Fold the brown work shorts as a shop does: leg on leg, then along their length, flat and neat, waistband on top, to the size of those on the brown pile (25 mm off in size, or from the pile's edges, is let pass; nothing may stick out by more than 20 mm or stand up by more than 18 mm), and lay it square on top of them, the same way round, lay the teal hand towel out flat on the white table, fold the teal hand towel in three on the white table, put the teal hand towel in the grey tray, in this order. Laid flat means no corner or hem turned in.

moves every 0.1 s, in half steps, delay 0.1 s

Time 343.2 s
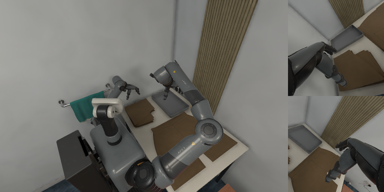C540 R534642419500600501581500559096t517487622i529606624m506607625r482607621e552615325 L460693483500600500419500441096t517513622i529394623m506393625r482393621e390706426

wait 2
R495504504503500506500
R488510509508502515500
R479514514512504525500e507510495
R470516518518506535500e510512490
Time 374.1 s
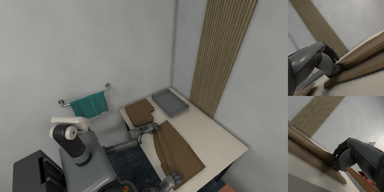C540 R535749332571562534556421526017t517530623i525563624m506563625r486563621e504698232 L510749427572565525439576479017t517470623i525437625m506437625r486437621e385728368

R493498496497500505500 L493500496498500504500
R489498494496500507500 L489498494497500505500
R488498493496500507500 L487498495498500508500
R486500492495500509500 L487500495497500510500
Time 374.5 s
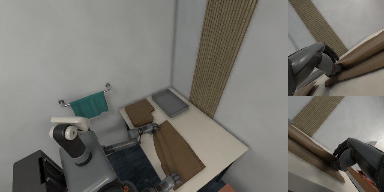C540 R533749331568566532559425528017t517530623i525563624m506563625r486563621e504697230 L508749426569568525436573478017t517470623i525437625m506437625r486437621e381728370

R486500492494500511500 L488500493495500509500
R487500491494500511500 L486500492494500511500
R487498491496502511500 L484498491496500511500
R486498492495502513500 L486498492496500511500
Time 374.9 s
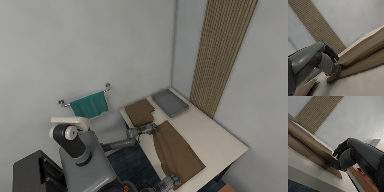C540 R530749329562572530565431531017t517530623i525563624m506563625r486563621e503695228 L505749424564574522430567475016t517470623i525437625m506437625r486437621e375725376

R488500493493500512500 L488500493495502513500
R488500493493500512500 L487500495494502515500e476476560
R488500493493500512500 L487502495496500516500e477474558
R489500494495500513500 L488502493496500516500
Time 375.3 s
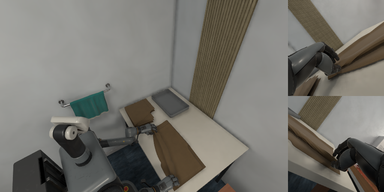C540 R527750327555579526572439534017t517530623i525563624m506563625r486563621e503693226 L502750423556581519424559473016t517470623i525437625m506437625r486437621e370721387

R490502493495500513500 L488502493494500515500
R490502493492500514500 L488502493494500515500
R488500493492500514500 L489500494494500515500
R485500494495500513500 L488500493494500515500
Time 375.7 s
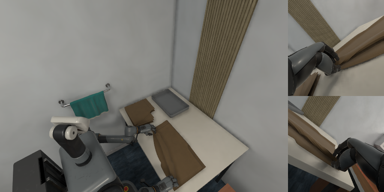C540 R524750326546586522578449537017t517530623i525563624m506563625r486563621e503691225 L499750422546587516418549471016t517470623i525437625m506437625r486437621e368715397

R486500492493500512500e506486497 L485500494497502514500
R485498490494500511500 L483500493498502512500
R484496491496500507500 L481500492497500510500
R482496490497500505500 L480496491497500505500
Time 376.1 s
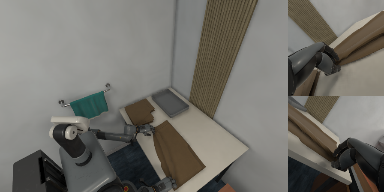C540 R521750324540590519581456538017t517530623i525563624m506563625r486563621e503688223 L495750420538591514414541470016t517470623i525437625m506437625r486437621e366711402

R482494490497500505500 L480494491497500505500
R482494490497500505500 L481494492497500505500
R482492490 L483492493499500506500
R485494490498500504500 L483492493
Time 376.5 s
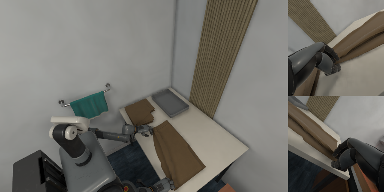C540 R517749322537591517583460539017t517530623i525563624m506563625r486563621e502687222 L491749418535593512412537469016t517470623i525437625m506437625r486437621e363708404

R486494492498500504500 L483494493498500504500
R486494492498500504500 L485494494498500504500
R488494493 L489494496
L495496497499500502500
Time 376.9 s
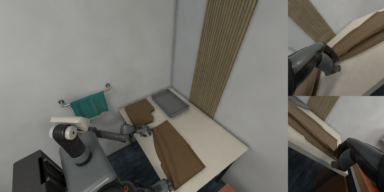C540 R514747320534593516584462540017t517530623i525563624m506563625r486563621e502685220 L488747417533594511412535469016t517470623i525437625m506437625r486437621e360705404

L498500499
hold
hold
R500498500 L500498500
R500490500e504488502 L500490500e499488506
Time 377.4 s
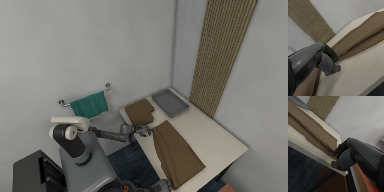C540 R513747320534593516584462540017t517530623i525563624m506563625r486563621e502685220 L488747417532594511411534469016t517470623i525437625m506437625r486437621e360705405

R500474500e504474502 L500474500e500472504
R500458500e502460501 L500458500e501460503
R500448500e501454498 L500448500e500454504
R500450500e501454498 L500450500e500454504
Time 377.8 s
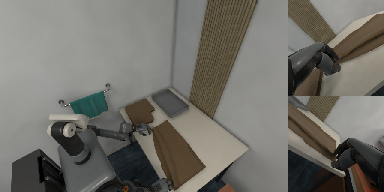C540 R513741320534593516584462540017t517530623i525563624m506563625r486563621e502677220 L488741417532594511411534469016t517470623i525437625m506437625r486437621e360697406

R500456500e500456500 L500454500e499456502
R500460500e500458500 L500458500e500458500
R500468500e499464502 L500468500e500464496
Re499478502 Le501478494
